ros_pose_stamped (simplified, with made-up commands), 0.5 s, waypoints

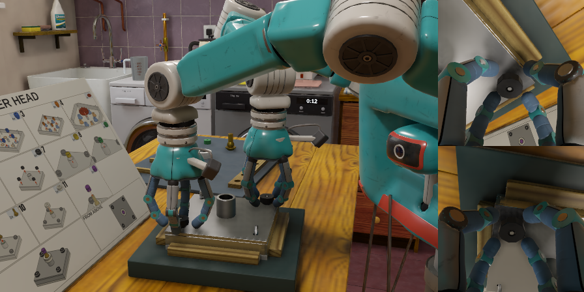R 368 -63 76, 1 0 -100, 88 48 1, 36, tips 0 -25 123, 25 0 123, 0 25 123, -26 0 123. L 528 -5 74, 1 0 -100, 34 94 0, 37, tips 0 25 123, 25 0 123, 0 -25 123, -25 0 123. Base. Camera 606 666 383, -20 -94 -27, -98 21 -1
right_pose: {position: {x: 0.3678, y: -0.0634, z: 0.0757}, orientation: {x: 0.512, y: 0.859, z: 0.001, w: 0.005}}
right_gripper: {position: 0.0361}
right_thumb: {thumb_x: 0.0000, thumb_y: -0.0247, thumb_z: 0.1225}
right_index: {index_x: 0.0251, index_y: 0.0000, index_z: 0.1228}
right_middle: {middle_x: 0.0000, middle_y: 0.0248, middle_z: 0.1232}
right_ring: {ring_x: -0.0256, ring_y: 0.0000, ring_z: 0.1235}
left_pose: {position: {x: 0.5282, y: -0.0052, z: 0.0739}, orientation: {x: 0.174, y: 0.985, z: 0.001, w: 0.003}}
left_gripper: {position: 0.0370}
left_thumb: {thumb_x: 0.0000, thumb_y: 0.0254, thumb_z: 0.1229}
left_index: {index_x: 0.0250, index_y: 0.0000, index_z: 0.1232}
left_middle: {middle_x: 0.0000, middle_y: -0.0250, middle_z: 0.1229}
left_ring: {ring_x: -0.0254, ring_y: 0.0000, ring_z: 0.1232}
base: {forward: 0.0000, left: 0.0000, turn_left: 0.000}

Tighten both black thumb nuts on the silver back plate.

right_pose: {position: {x: 0.3676, y: -0.0635, z: 0.0757}, orientation: {x: 0.087, y: 0.996, z: 0.000, w: 0.004}}
right_gripper: {position: 0.0245}
right_thumb: {thumb_x: 0.0000, thumb_y: -0.0186, thumb_z: 0.1233}
right_index: {index_x: 0.0179, index_y: 0.0000, index_z: 0.1236}
right_middle: {middle_x: 0.0000, middle_y: 0.0179, middle_z: 0.1233}
right_ring: {ring_x: -0.0175, ring_y: 0.0000, ring_z: 0.1236}
left_pose: {position: {x: 0.5279, y: -0.0057, z: 0.0745}, orientation: {x: -0.270, y: 0.963, z: -0.002, w: 0.002}}
left_gripper: {position: 0.0264}
left_thumb: {thumb_x: 0.0000, thumb_y: 0.0197, thumb_z: 0.1229}
left_index: {index_x: 0.0180, index_y: 0.0000, index_z: 0.1232}
left_middle: {middle_x: 0.0000, middle_y: -0.0187, middle_z: 0.1230}
left_ring: {ring_x: -0.0185, ring_y: 0.0000, ring_z: 0.1233}
